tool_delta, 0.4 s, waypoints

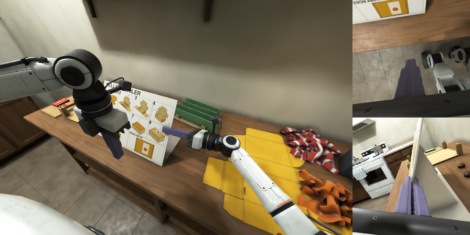R -44 399 412, -91 8 42, 40 50 77, 3. L -179 347 252, 0 100 0, 89 0 -46, 0. Base. Head 24 39. Camera 549, 0 63 78, 100 0 0

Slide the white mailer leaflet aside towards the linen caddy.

R506507514500500500540 L500500500500500500500 B500500500
